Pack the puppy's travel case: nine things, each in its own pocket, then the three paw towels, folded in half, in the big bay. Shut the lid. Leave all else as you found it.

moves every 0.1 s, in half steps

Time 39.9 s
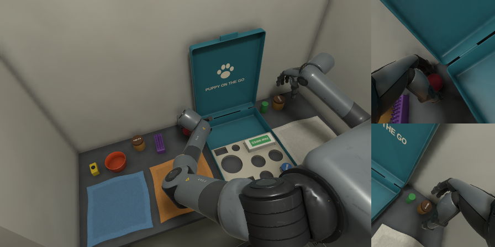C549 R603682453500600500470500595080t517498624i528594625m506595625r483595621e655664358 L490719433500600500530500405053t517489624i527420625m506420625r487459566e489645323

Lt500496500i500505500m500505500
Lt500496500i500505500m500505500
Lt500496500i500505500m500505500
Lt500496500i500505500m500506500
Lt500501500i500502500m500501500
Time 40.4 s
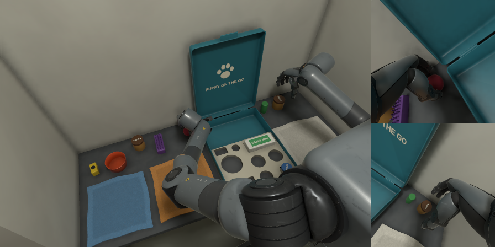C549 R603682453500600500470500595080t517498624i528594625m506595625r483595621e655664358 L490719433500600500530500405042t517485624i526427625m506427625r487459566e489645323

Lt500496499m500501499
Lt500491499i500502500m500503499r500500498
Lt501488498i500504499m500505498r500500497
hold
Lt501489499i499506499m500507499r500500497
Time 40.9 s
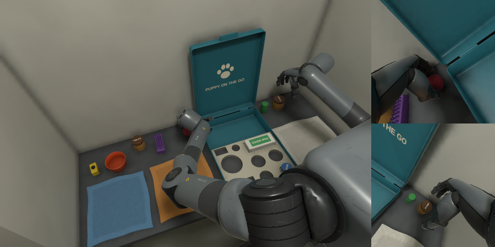C549 R603682453500600500470500595080t517498624i528594625m506595625r483595621e655664358 L490719433500600500530500405039t517483623i526427625m506427624r487459563e489645323

Lm500507499r500500497
hold
Lr500500497
hold
L500498500
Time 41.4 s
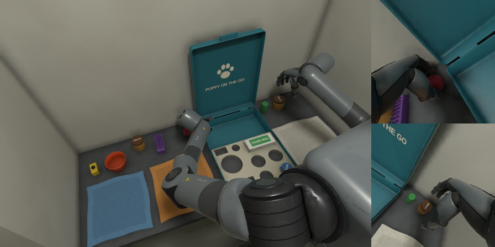C549 R603682453500600500470500595080t517498624i528594625m506595625r483595621e655664358 L490719433500600500530500405039t517483624i526428625m506428625r487459559e489645323

L501488498r500499498
L499476496e481490492
L500464494e476486489
L500450492r500499499e473484486
L501438490e470482481
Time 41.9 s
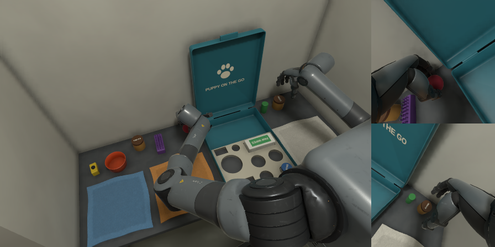C549 R603682453500600500470500595080t517498624i528594625m506595625r483595621e655664358 L490711431500600500530500405039t517483624i526428625m506428625r487458557e485642320

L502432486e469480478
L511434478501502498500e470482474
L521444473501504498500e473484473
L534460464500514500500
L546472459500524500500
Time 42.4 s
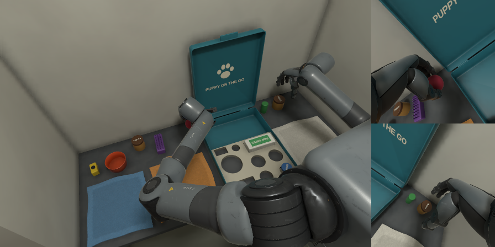C549 R603682453500600500470500595080t517498624i528594625m506595625r483595621e655664358 L496695423500600501523501403039t517483624i526428625m506428625r486457557e477638313

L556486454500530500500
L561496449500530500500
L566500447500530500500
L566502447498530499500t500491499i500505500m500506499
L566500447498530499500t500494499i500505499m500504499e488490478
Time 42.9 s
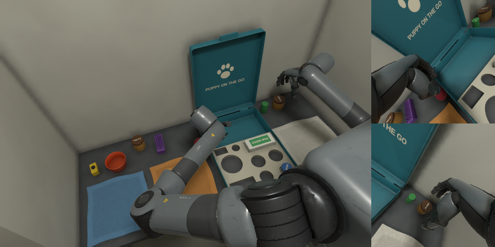C549 R603682453499600500470500595080t517498624i528594625m506595625r483595621e655664358 L514694409500600501495501400020t518471622i525434624m506435623r486457557e473637304

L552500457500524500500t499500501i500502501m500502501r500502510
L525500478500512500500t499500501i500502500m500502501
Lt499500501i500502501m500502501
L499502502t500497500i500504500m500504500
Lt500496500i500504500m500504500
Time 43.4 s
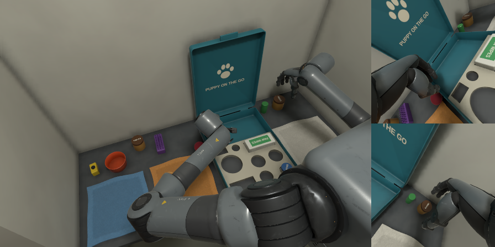C549 R603682453500600500470500595080t517498624i528594625m506595625r483595621e655663358 L519694405500600501487500401014t517469623i525439625m506439624r487459567e472636301

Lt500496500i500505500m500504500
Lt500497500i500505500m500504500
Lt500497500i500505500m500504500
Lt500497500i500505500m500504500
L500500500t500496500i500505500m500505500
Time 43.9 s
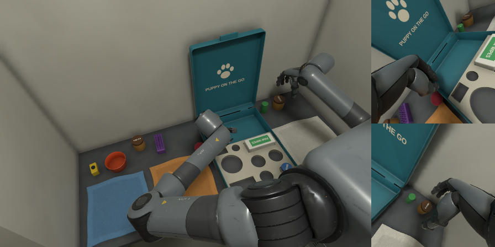C549 R603682453500600500470500595080t517498624i528594625m506595625r483595621e655663358 L519694405500600500487500401003t517464623i524446625m506445624r487459567e472636301

Lt500496500m500505500
Lt500496500m500503500
Lt500501500i500496500m500496500
L498500499500498500500t500507500i501489501m500489500
L494500500500496500500t500513500i501485500m500484500
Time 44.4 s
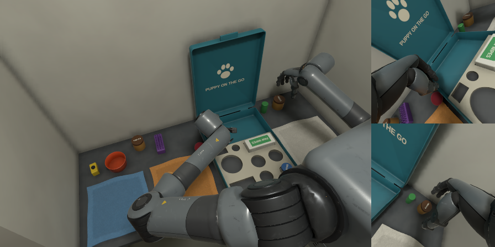C549 R603682453500600500470500595080t517498624i528594625m506595625r483595621e655663358 L518694405500600500488500401007t517465623i525442625m506441624r487459567e472636301

L491500502500494500500t500516500i502482500m500483500
L487502500500490500500t500518500i502482499m500482500
L485502500500490500500t500518500i502482500m500482500
L485500500500490500500t500519500i502482500m500482500
L487500500500490500500t500513500i501488500
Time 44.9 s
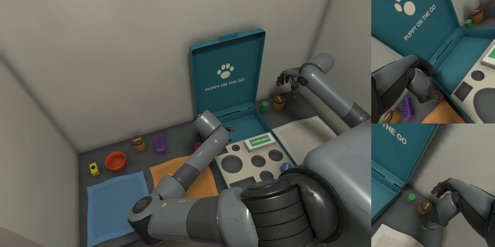C549 R603682453500600500470500595080t517498624i528594625m506595625r483595621e655663358 L515695405500600500495500400057t517489624i527416625m506416624r487459567e472637300

L487502500500490500500
L487502500500490500500
L487502500500490500500
L485500500500490500500
L485500500500490500500
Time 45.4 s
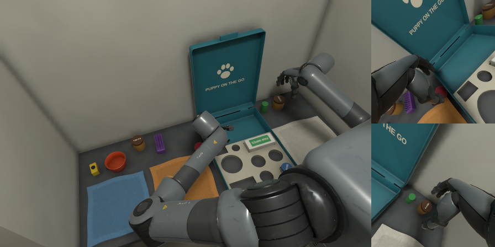C549 R603682453500600500470500595080t517498624i528594625m506595625r483595621e655663358 L511695405500600500506500400070t517497624i527410625m506410624r487459567e473638299

L485500502500488500500
L487502500500490500500
L487502500499490502500
L485502500499490502500
L487502500500490500500
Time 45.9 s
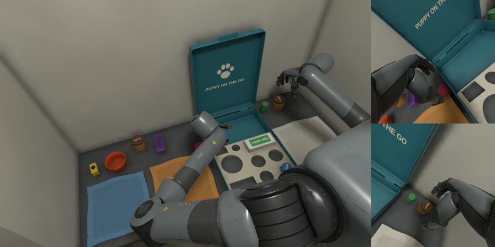C549 R603682453500600500470500595080t517498624i528594625m506595625r483595621e655663358 L507695405500600500516500401070t517497624i527410625m506410624r487459567e473639298

L487504500500490500500
L487508500500490500500
L489512501500490500500
L493516502500492500500
L495520503500492500500
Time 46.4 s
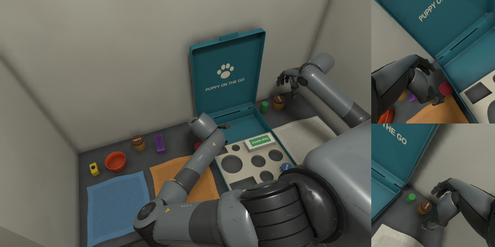C549 R603682453500600500470500595080t517498624i528594625m506595625r483595621e655663358 L505698406500600500524500403070t517497624i527410625m506410624r487459567e475641298

L495524503500492500500
L494526500500492500500
L496522501500494500500
L496516501500496500500
L498508501
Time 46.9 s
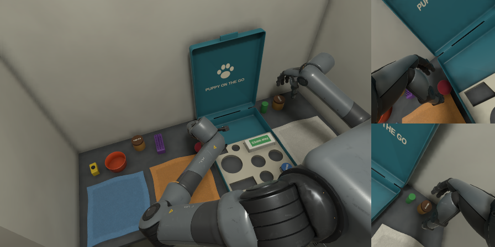C549 R603682453500600500470500595080t517498624i528594625m506595625r483595621e655663358 L503704406500600500530500405070t517497624i527410625m506410624r487459567e477644298

hold
hold
hold
L500504500
L500508500
L502510501
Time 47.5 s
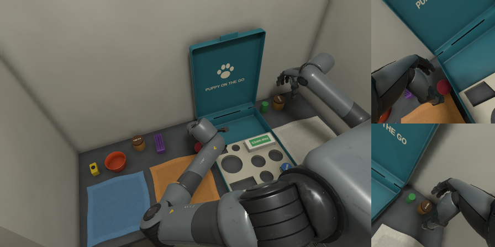C549 R603682453500600500470500595080t517498624i528594625m506595625r483595621e655663358 L503705406500600500530500405070t517497624i527410625m506410624r487459567e477645298

L502510501
L500510500
L500510500
L500512500
L500512500
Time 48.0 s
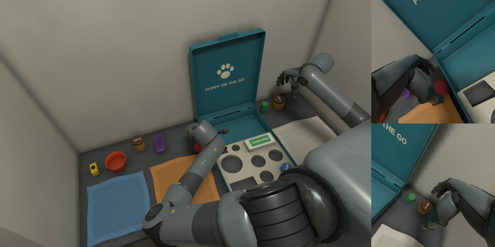C549 R603682453500600500470500595080t517498624i528594625m506595625r483595621e655663358 L504708406500600500530500405070t517497624i527410625m506410624r487459567e478646298

L501512498e499498502
L501512498
L500510500
L500510500
L500510500
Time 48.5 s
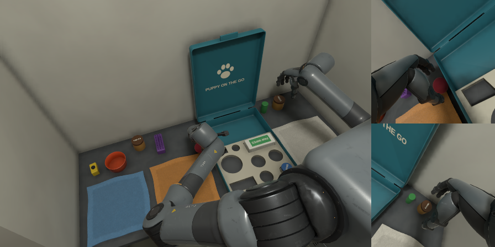C549 R603682453500600500470500595080t517498624i528594625m506595625r483595621e655663358 L504711406500600500530500405070t517497624i527410625m506410624r487459567e479646299

L502512501
L502512501
L500512500
L498510499
L500510500
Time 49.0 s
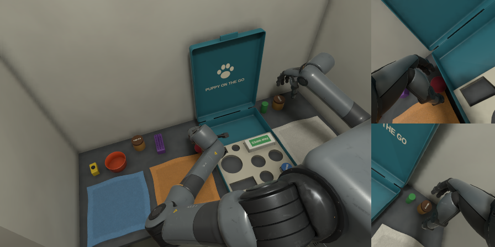C549 R603682453500600500470500595080t517498624i528594625m506595625r483595621e655663358 L504714406500600500530500405070t517497624i527410625m506410624r487459567e480647299

L500512500
L500512500
L502510501
L502510501
L500512500
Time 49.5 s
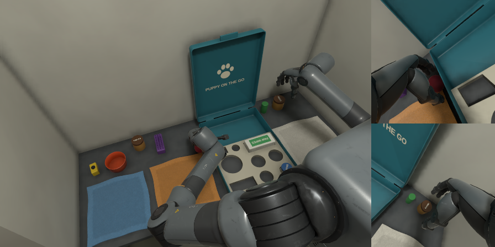C549 R603682453500600500470500595080t517498624i528594625m506595625r483595621e655663358 L504717407500600500530500405070t517497624i527410625m506410624r487459567e481648299

L500512500
L500510500
L500510500
L500510500
L500510500
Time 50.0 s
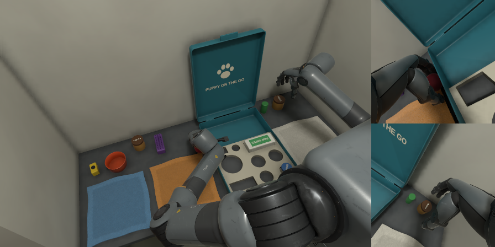C549 R603682453500600500470500595080t517498624i528594625m506595625r483595621e655663358 L504720407500600500530500405070t517497624i527410625m506410624r487459567e482650299

hold
hold
hold
Lt500495500i500504500m500505500
Li500505500
Lt500495500m500505500
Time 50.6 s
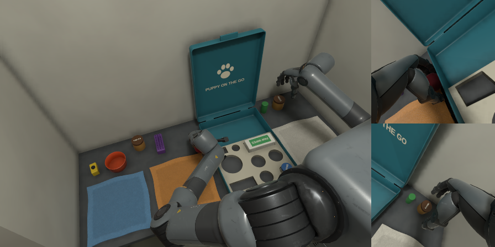C549 R603682453500600500470500595080t517498624i528594625m506595625r483595621e655663358 L504721407500600500530500405062t517493624i527414625m506414624r487459567e483650299

Lt500495500i500505500m500505500
Lt500495500i500505500m500505500
Lt500496500i500505500m500505500
Lt500496500i500505500m500505500
Lt500496500i500505500m500505500
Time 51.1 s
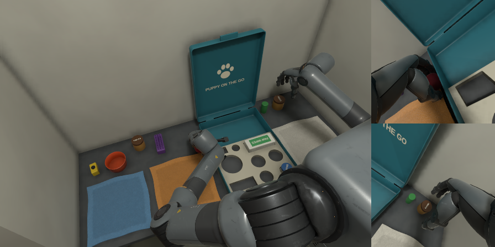C549 R603682453500600500470500595080t517498624i528594625m506595625r483595621e655663358 L504721407500600500530500405049t517487624i526421625m506421624r487459567e483650299

Lt500496500i500505500m500505500
Lt500496500i500505500m500499500
Lt500496500i500505500m500499500
Lt500499500i500501500m500502500
Lt500495499i500503499m500505499r500500498
Lt500493499m500505499r500500497
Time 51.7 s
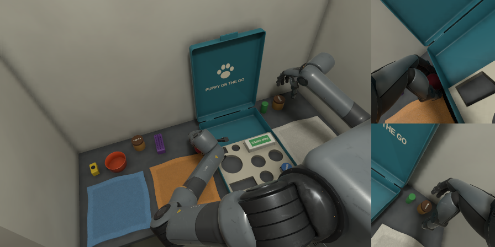C549 R603682453500600500470500595080t517498624i528594625m506595625r483595621e655663358 L504721407500600500530500405043t517484623i526425625m506424624r487459566e483650299

hold
Lt501492499i500504499m500504499r500500497
Li500504500r500500497
hold
Lr500500497
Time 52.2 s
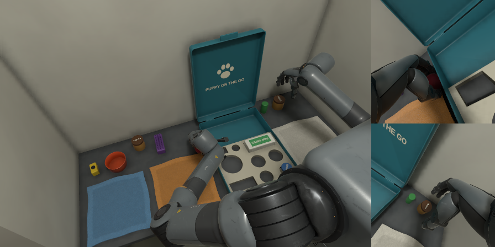C549 R603682453500600500470500595080t517498624i528594625m506595625r483595621e655663358 L504721407500600500530500405041t517483623i526425625m506424624r487459562e483650299

hold
hold
L500496500r500499497
L500490500
L500484500
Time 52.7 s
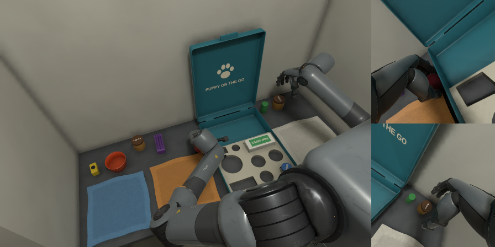C549 R603682453500600500470500595080t517498624i528594625m506595625r483595621e655663358 L504720407500600500530500405041t517483623i526425625m506424624r487458557e482650299

L500480500
L500478500i500504499r500499499
L500476500
L498478499
L500480500
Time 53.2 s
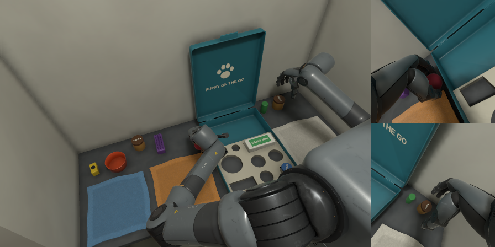C549 R603682453500600500470500595080t517498624i528594625m506595625r483595621e655663358 L504714406500600500530500405041t517483623i526426624m506424624r486457556e481648299

L499484502498498499500
L499488502
L500492500
Le493494502
hold
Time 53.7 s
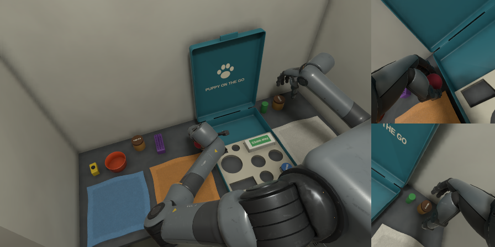C549 R603682453500600500470500595080t517498624i528594625m506595625r483595621e655664358 L504712407500600499531499405041t517483623i526426624m506424624r486457556e479647299

hold
L500494500
L500488500
L502480501
L502474501502502501500
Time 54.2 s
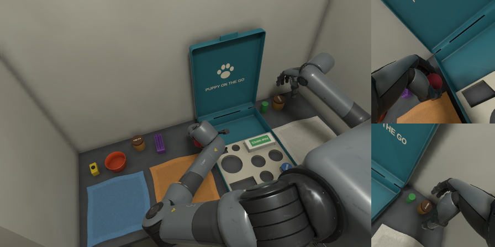C549 R603682453500600500470500595080t517498624i528594625m506595625r483595621e655664358 L504708407500600500530500405041t517483623i526426624m506424624r486457556e478646299

L500468500
L501464498
L506464495
L513466491500504500500
L524474484500514500500
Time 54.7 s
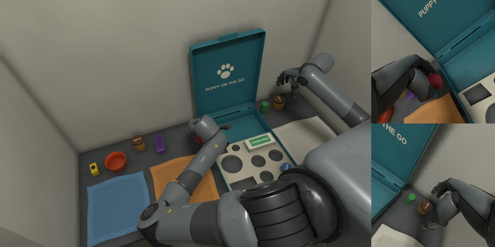C549 R603682453500600500470500595080t517498624i528594625m506595625r483595621e655664358 L506699405500600500527500404041t517483623i526426624m506424624r486457556e476643298

L532484478499522502500
L542494473500524500500
L545498469500524500500e489488486
L547500470500524500500
L544500471500524500500
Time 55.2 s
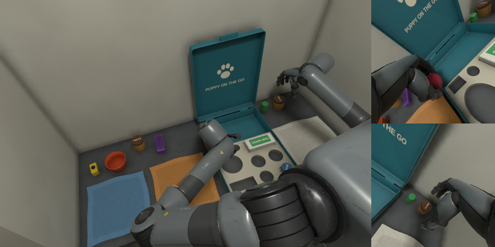C549 R603682453500600500470500595080t517498624i528594625m506595625r483595621e655663358 L516698398499600501507501400041t517483623i526426624m506424624r486457556e473641294

L547502470498526499500
L545500469498526499500
L545500469500524500500
L545500469500524500500
L547500470500524500500
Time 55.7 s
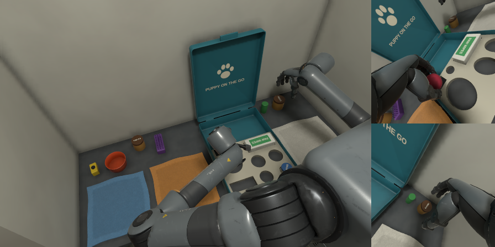C549 R603682453500600500470500595080t517498624i528594625m506595625r483595621e655664358 L530698389499600500481500402041t517483623i526426624m506424624r486457556e472640292

L546498472500524500500
L547500470498526499500
L545500469498526499500
L545500469500524500500
L544500471500524500500
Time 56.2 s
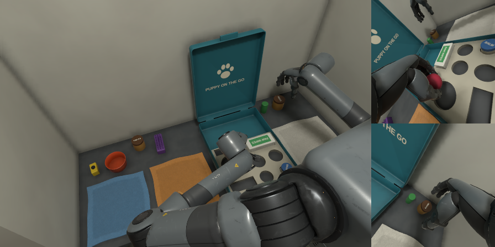C549 R603682453500600500470500595080t517498624i528594625m506595625r483595621e655664358 L542698381499600500459500409041t517483623i526426624m506424624r486457556e472639292

L547500470499526498500e497492510
L547500470501526498500e497492511
L545500469500524500500
L545500469500524500500
L547498470500524500500
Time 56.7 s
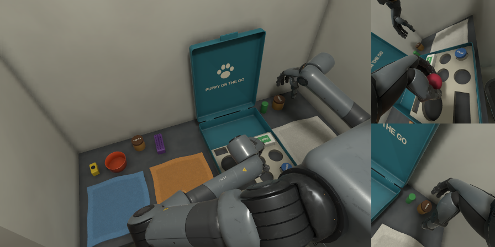C549 R603682453500600500470500595080t517498624i528594625m506595625r483595621e655663358 L555698372499600501438500421041t517483623i526426624m506424624r486457556e472638294

L547500470498524499500t499493500
L546500472498524499500
L544500471500524500500
L539504474500522500500
L531510480500520500500
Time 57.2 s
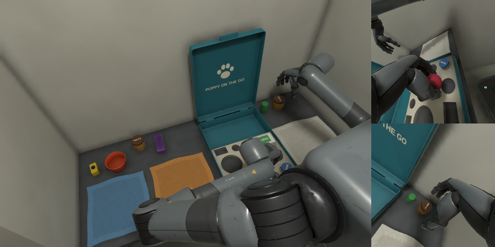C549 R603682453500600500470500595080t517498624i528594625m506595625r483595621e655663358 L566699365499600500422500437041t516483624i526426624m506424624r486457556e473639299

L519518487t501493499
L508524494
L503528497499500498500
L501526498
L500520500500500500500
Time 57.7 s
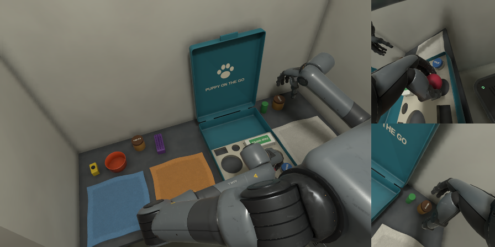C549 R603682453500600500470500595080t517498624i528594625m506595625r483595621e655663358 L568705363500600500421500439041t516483624i526426624m506424624r486457556e475642299

L500514500
L500506500
L500502500
Lt502492499
hold
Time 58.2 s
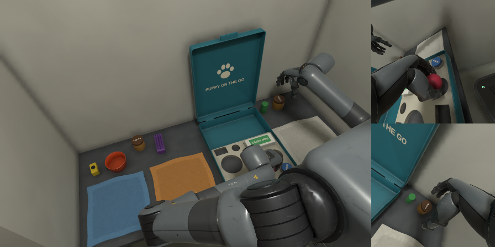C549 R603682453500600500470500595080t517498624i528594625m506595625r483595621e655663358 L568707363500600500421500439041t517483624i526426624m506424624r486457556e476643299

hold
L501502498
L499506498
L499508498
L499508498
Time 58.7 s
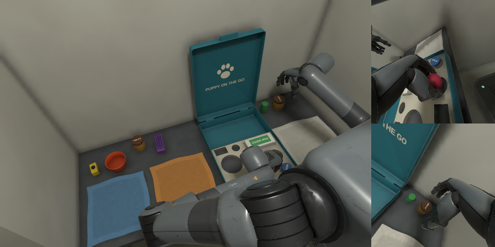C549 R603682453500600500470500595080t517498624i528594625m506595625r483595621e655663358 L568709363500600500421500439041t517483624i526426624m506424624r486457556e476643298

L499510498
L500510500
L500510500
L500510500
L500510500
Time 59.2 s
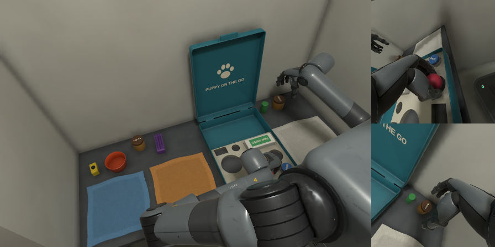C549 R603682453500600500470500595080t517498624i528594625m506595625r483595621e655663358 L568712363500600500421500439041t517483624i526426624m506424624r486457556e477644298

L500508500
L500508500
L500510500
L500510500
L498506499
L498500499
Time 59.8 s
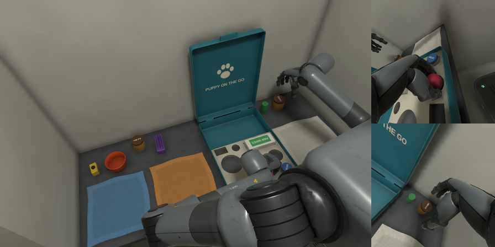C549 R603682453499600500470500595080t517498624i528594625m506595625r483595621e655663358 L568714363500600500420500439041t517482624i526426624m506424624r486457556e478645298

hold
L500500500
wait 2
Lt500493499m500504500
Lt500496499i500502500m500502500
Lt500499500i500501500m500501500
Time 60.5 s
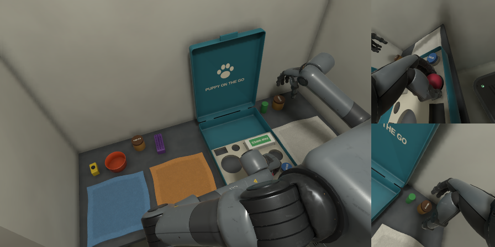C549 R603682453500600500470500595080t517498624i528594625m506595625r483595621e655663358 L568713363500600500421500439041t517483624i526425624m506424625r486457556e477645298

Lt500501500i500499500m500499499
Lt500501500i500498500m500498499
Lt500502500i500497500m500497500
Lt500502500i500497500m500497500
Lt500506500i501494500m500495500r500501503
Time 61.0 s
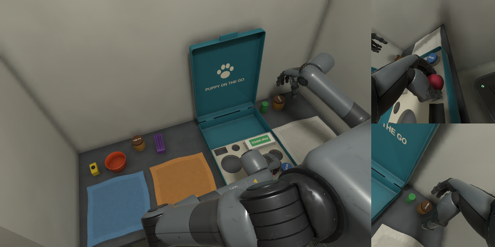C549 R603682453500600500470500595080t517498624i528594625m506595625r483595621e655663358 L568713363500600500421500439047t517485624i526422624m506421624r486457556e477645298

Lt500505500m500496500r500501505
Lt500503500r500500506
Lr500501506
Lr500501505
Lr500501504
